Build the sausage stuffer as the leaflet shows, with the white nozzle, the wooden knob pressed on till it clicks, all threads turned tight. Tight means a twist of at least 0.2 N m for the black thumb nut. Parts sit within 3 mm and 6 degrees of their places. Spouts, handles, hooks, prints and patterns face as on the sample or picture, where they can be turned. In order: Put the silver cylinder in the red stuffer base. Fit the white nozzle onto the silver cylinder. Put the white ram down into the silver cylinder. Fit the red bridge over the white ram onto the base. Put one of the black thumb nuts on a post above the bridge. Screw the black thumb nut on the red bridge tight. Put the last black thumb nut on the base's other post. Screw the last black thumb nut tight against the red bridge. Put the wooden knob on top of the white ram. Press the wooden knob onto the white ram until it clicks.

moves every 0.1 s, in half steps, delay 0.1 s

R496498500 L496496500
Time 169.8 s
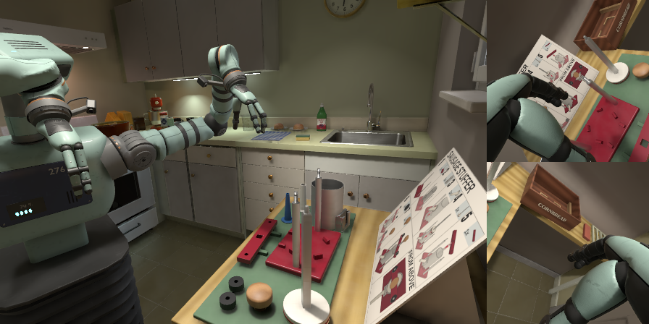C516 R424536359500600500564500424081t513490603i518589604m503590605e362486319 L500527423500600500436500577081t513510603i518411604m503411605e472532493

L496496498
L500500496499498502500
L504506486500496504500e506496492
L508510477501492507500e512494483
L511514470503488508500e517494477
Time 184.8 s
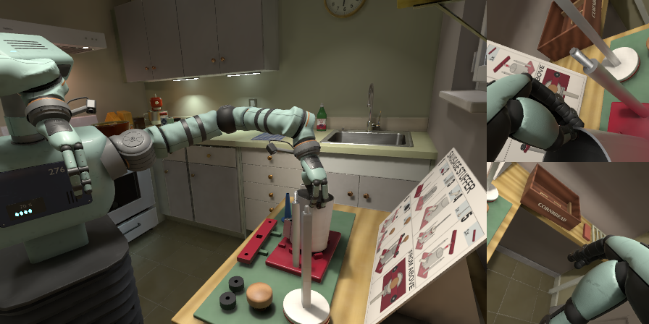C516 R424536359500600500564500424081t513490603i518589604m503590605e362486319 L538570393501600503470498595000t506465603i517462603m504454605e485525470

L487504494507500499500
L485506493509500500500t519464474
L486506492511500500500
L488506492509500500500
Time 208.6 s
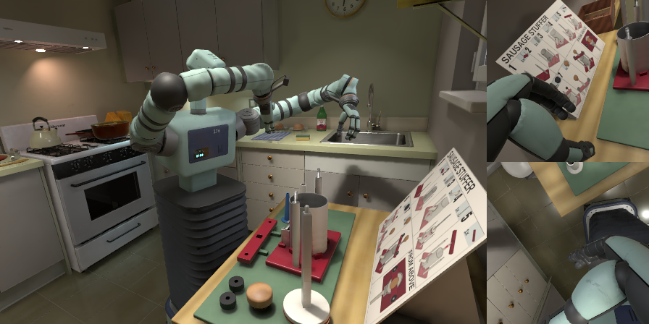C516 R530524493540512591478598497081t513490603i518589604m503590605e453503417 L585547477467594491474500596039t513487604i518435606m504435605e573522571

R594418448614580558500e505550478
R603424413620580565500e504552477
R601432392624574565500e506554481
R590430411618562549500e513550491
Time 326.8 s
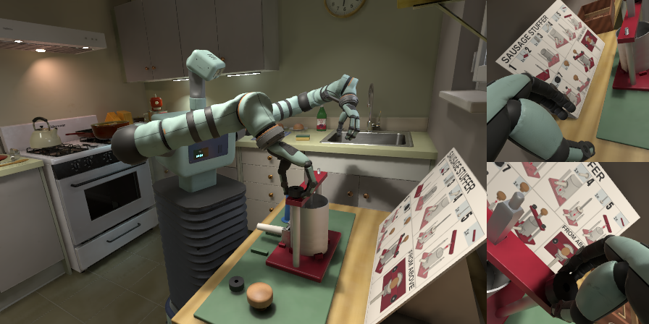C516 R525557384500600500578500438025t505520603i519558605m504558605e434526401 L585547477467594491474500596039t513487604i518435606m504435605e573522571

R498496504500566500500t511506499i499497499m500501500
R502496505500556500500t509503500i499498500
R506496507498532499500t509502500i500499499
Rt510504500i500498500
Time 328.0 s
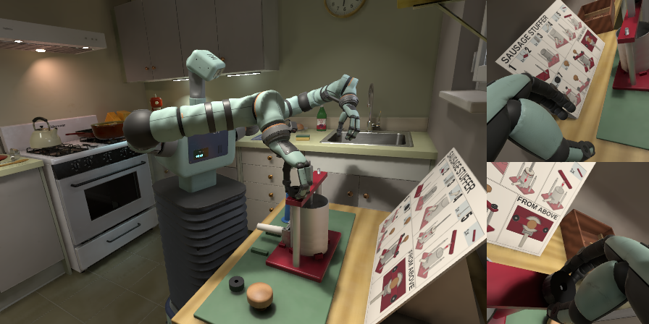C516 R525557384500600499543499410030t508517604i517561605m504559604e440521403 L585547477467594491474500596039t513487604i518435606m504435605e573522571

Rt503495500i500505500m500506500
Rt503495500m500505501
Rt503497500m500504501
Rt502499500
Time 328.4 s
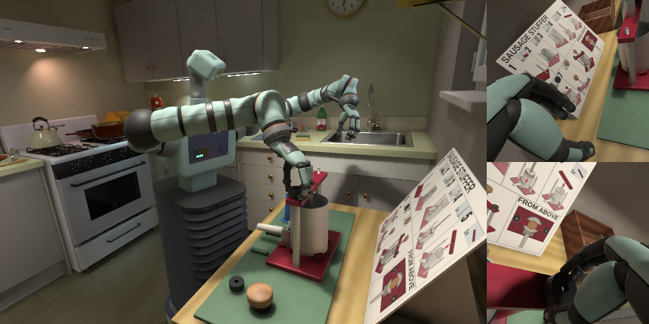C516 R525557384500600499543499410041t511512604i517566605m504565605e440521403 L585547477467594491474500596039t513487604i518435606m504435605e573522571

R497498501500494500500i500501500
R498498504502474501500
R498498504502450501500
R497498503500426500500
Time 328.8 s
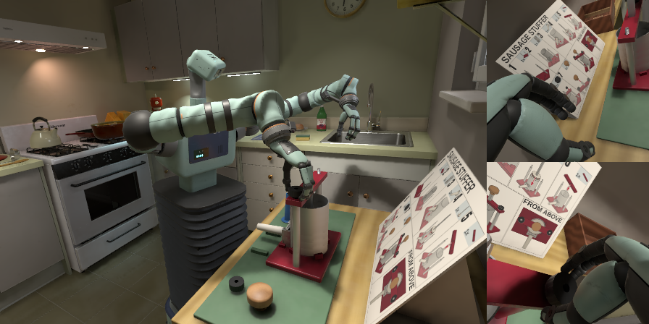C516 R526557385499600500555500417043t512511604i517566605m504566605e437523402 L586547477467594491474500596039t513487604i518435606m504435605e573522571

R496498500501410498500
R496496500501406498500
R496496500500406500500
R496498500500404500500
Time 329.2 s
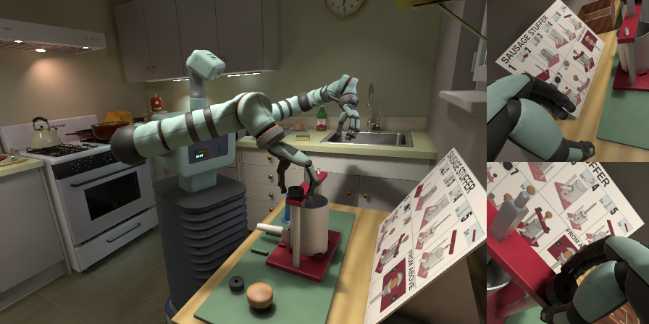C516 R525557385499600500595501469043t512511604i517567605m504566605e432532399 L585547477467594491474500596039t513487604i518435606m504435605e573522571

R497498501501408498500t501501500
R497498501501426498500t501507500i500496500m500498500
R497498503500448500500t501501500i500499500m500499500
R497498503498472499500t501509499i500495499m500497499
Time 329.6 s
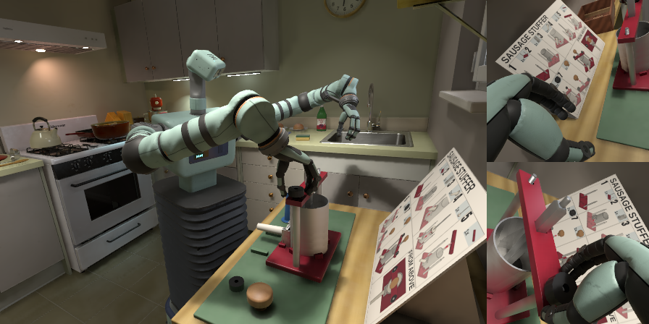C516 R525557385500600501596500530039t513514604i517565605m504566605e440535402 L585547477467594491474500596039t513487604i518435606m504435605e573522571

Rt500499500i500501500m499500500
Ri500501500
Rm500501500
Rt500503500i500496500m500496500
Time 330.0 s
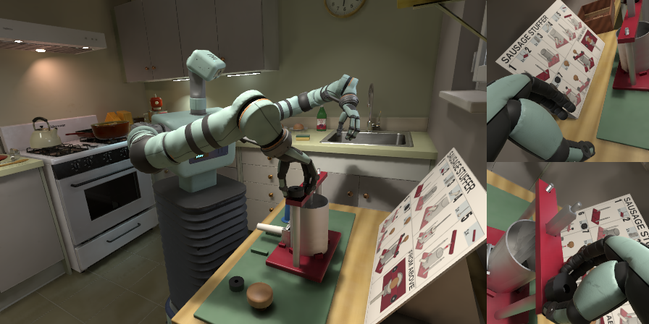C516 R525557385500600500593500537037t513515604i517564605m503565605e441535402 L585547477467594491474500596039t513487604i518435606m504435605e573522572

Rt500504500m501495500
Rt500505500m500495500
R495496502t500499500i500496500m500495500
Ri500496500m500496500
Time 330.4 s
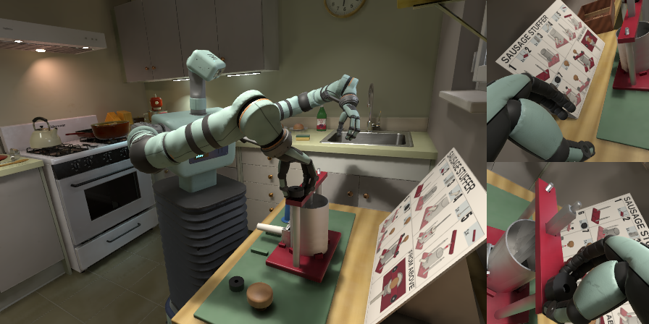C516 R525557385500600500593500537031t513517604i517560605m503560605e441535402 L585547477467594491474500596039t513487604i518435606m504435605e573522571

Rt500501500i500497500m500499500
Rt501518496i500491498m500495498
Rt503531490i500483494m500491496
R496496500500510500500t503531489i500482494m500490496
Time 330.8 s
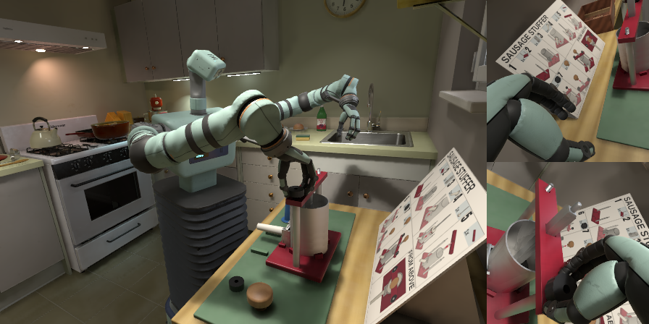C516 R525557385500600500593500537027t513519604i518558605m503558605e441535402 L585547477467594491474500596039t513487604i518435606m504435605e573522572

R498496499500538500500t503530489i499481493m501489496
R498496499500564500500t503530489m501488496
R498496499500576500500t505533487i498480492
R499496497500568500500t509532487i498481493
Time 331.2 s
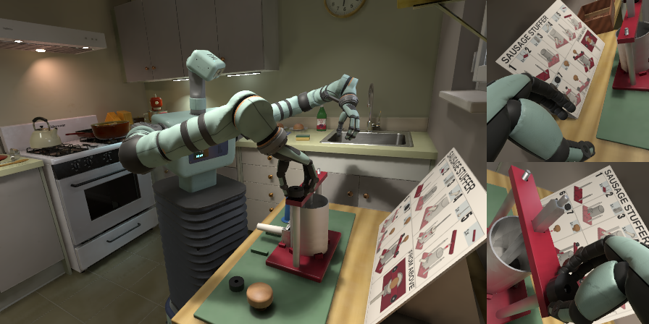C516 R525557385499600500600501497025t505519604i519556605m504559605e434534400 L585547477467594491474500596039t513487604i518435606m504435605e573522572

R498496495501538498500t513531489i498483494m500489496
Rt517526492i497488496m500491497
R497496497500504500500t518521495i497491498m500492498
Rt518518496i497492498m500493498
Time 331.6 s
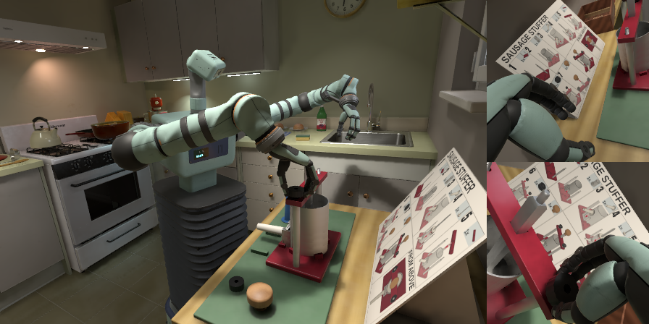C516 R526557385500600500598500481025t505519604i519556605m504558605e432532399 L585547477467594491474500596039t513487604i518435606m504435605e573522571

Rt515515497i497492498m500495499
R497496501500510500500t511512498i498494498m500497499
R497498501500530500500t506511498m500496499
R496498498498542499500t506514497i498493498m500495498
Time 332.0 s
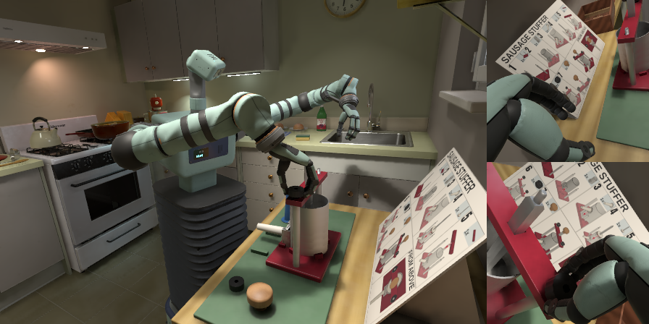C516 R526557385500600500597500475027t513518605i518557605m503558605e432532399 L585547477467594491474500596039t513487604i518435606m504435605e573522571

R496496498498528499500t506521494i498489497m500492497
R494496495t503527490i499484495m500489496
Rt502527490
Ri499485495
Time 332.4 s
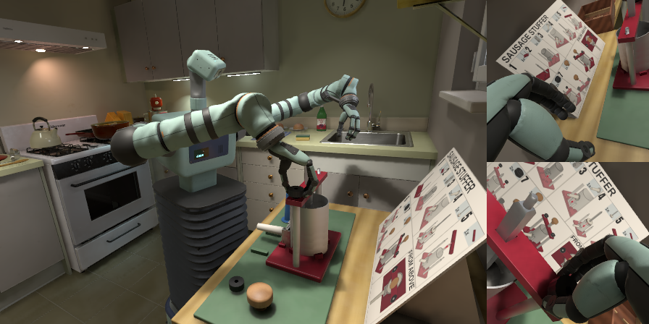C516 R526557385500600500592500461024t517521604i519555605m503558605e432530399 L586547477467594491474500596039t513487604i518435606m504435605e573522571

Rt501517495i498490497m501493498
Rt500504499i499498499m500498499
Rt500499500i500501500m500501500
Rt500499500i500501500m500501500
Rt500498500i500502500m500502500
Rt499498500i500501500m500503500
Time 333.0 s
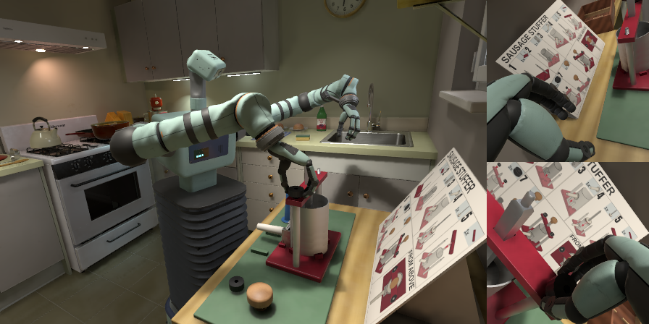C516 R526557385500600500592500460029t517518604i519559605m503560605e432530399 L585547477467594491474500596039t513487604i518435606m504435605e573522571

Rt498495500i499505500m500506500
Rt496495500i499506500
Rt496497500i499506500
Ri500503500
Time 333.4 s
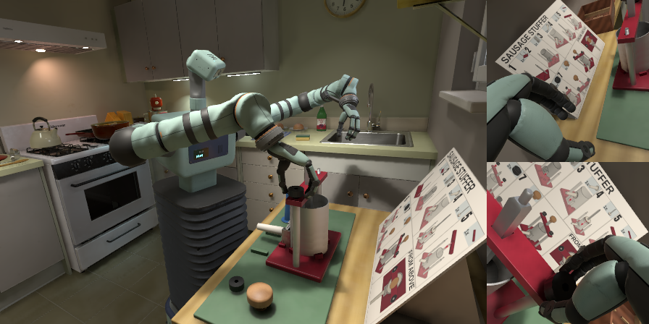C516 R525557384500600500592500460039t514513604i518565605m503565605e432530399 L585547477467594491474500596039t513487604i518435606m504435605e573522571

Rt498506500i500496500m501495500
Ri500489500m501489500
Rm500492500
Rt500499500i500495500m500494500
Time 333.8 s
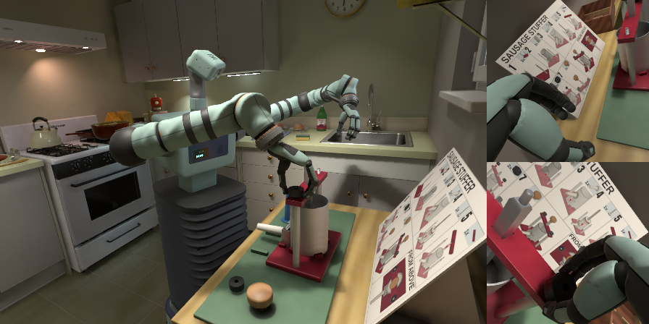C516 R526557384500600500592500460030t512516605i518559606m504559606e432530399 L585547477467594491474500596039t513487604i518435606m504435605e573522571

Rt501511498i499494499m500497499
Rt503528491i499484494m500492496
Rt505541481i499475489m501487494
Rt505542480i499474488
R497496501500508500500t504538483i498475490m501486495
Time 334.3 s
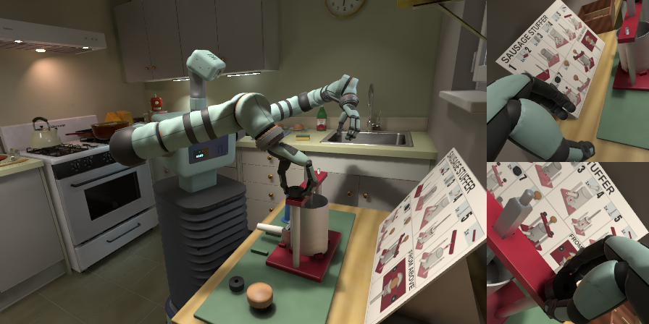C516 R525557384500600500592500460026t514519604i520557605m503557605e432530399 L585547477467594491474500596039t513487604i518435606m504435605e573522571

R499496502500532500500t503540480i496474488m500485494
R499496502500554500500t503539481i495476489m500486494
R498496499500562500500t505534486i491485494m500487495
R496496494500556500500t509529489i494487495
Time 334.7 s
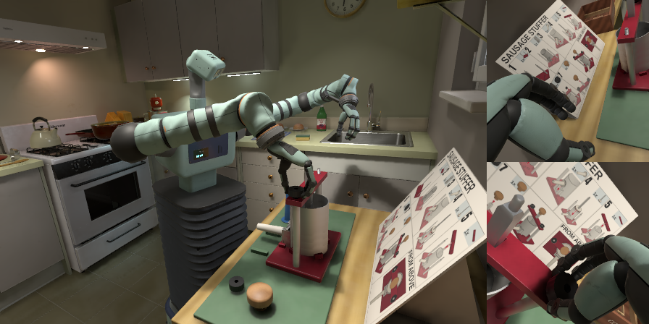C516 R526557386500600500577500436023t507521604i519554604m503560606e435525401 L585547477467594491474500596039t513487604i518435606m504435605e573522572

R490496489500534500500t511526491i499489496
Rt511523492i499493497m501488496
R487496490t504518494i499495498m501486495
Rt498514496i499493498m501484495
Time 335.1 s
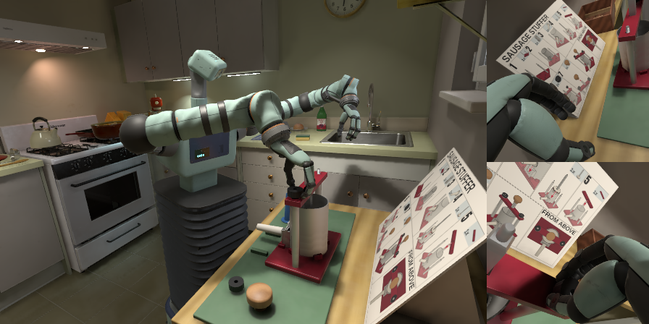C516 R527557386500600501563500422015t517527603i518550603m503559605e436523402 L586547477467594491474500596039t513487604i518435606m504435605e573522571

Rt497508498i499495499m500489497
Rt499502500i500499500m500498500
Rt500500499i500501500m500501500
Rt500499499i500502499m500502499
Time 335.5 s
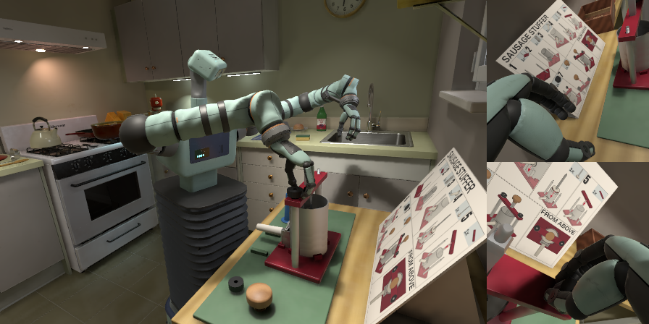C516 R527557385500600500563500422016t519527603i519550604m503559606e436523402 L586547477467594491474500596039t513487604i518435606m504435605e573522571

Rt499499499i499501499m500502499
Rt498498500i499501499m500502500
Rt495492501i499507500m500507500
Rt492485502i499513501m500509500
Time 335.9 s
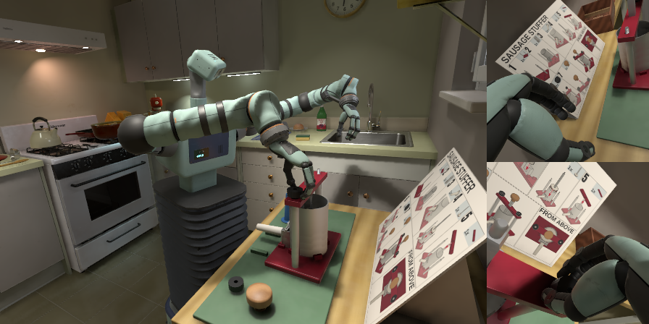C516 R526557385500600500562500422022t521524603i519555604m504562605e436523402 L585547477467594491474500596039t513487604i518435606m504435605e573522571

Rt490483501i499515501m500506500
Ri499510501m500501500
Rt497496500i500503500m500499500
Rt500501500i500499500
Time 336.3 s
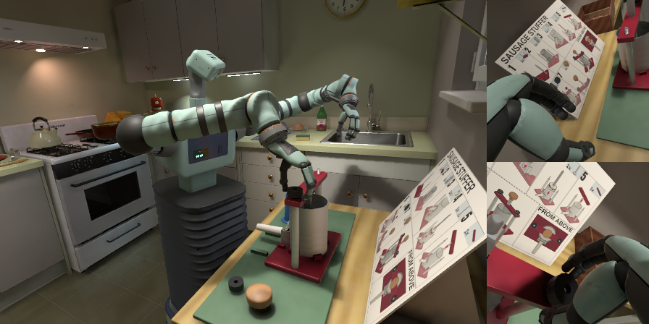C516 R525557384500600500562500422049t511507604i517570605m504569605e436523402 L585547476467594491474500596039t513487604i518435606m504435605e573522571

hold
hold
Rt501501500
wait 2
R497488501
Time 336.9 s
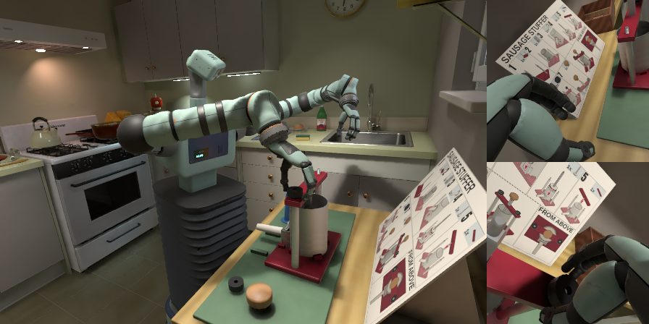C516 R526557384500600500562500422046t513510604i517568605m504568605e436523402 L585547477467594491474500596039t513487604i518435606m504435605e573522571

R496478500500502500500t500498500i500503500m500503500
R486472498500508500500t500497500
R472478494500514500500m500503500
R456514487498522499500
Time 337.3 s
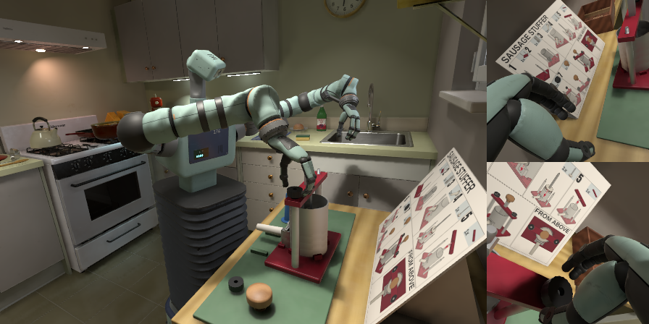C516 R524553384500600500559500419050t513508604i518571605m503571605e435520402 L585547477467594491474500596039t513487604i518435606m504435605e573522571

R442552483500532500500
R437568480500536500500
R437570480500536500500
R437570480500536500500
